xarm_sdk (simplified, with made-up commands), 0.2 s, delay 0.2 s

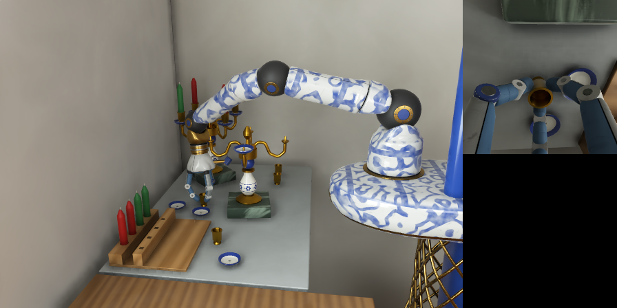R 631 -74 832, -8 11 -99, 34 94 8, 23, tips 0 -19 147, 15 9 147, -19 11 146. Base. Camera 258 1178 1395, 21 -93 -30, -98 -21 -3
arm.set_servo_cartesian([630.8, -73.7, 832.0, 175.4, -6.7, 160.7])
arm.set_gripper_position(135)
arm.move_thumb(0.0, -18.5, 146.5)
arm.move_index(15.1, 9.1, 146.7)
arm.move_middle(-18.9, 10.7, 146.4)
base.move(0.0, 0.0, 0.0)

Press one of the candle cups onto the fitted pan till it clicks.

arm.set_servo_cartesian([647.7, -77.7, 863.4, 175.4, -6.7, 160.7])
arm.set_gripper_position(38)
arm.move_thumb(0.0, 1.5, 135.5)
arm.move_index(-9.9, -5.9, 129.7)
arm.move_middle(8.5, -4.4, 129.1)
base.move(0.0, 0.1, 0.0)
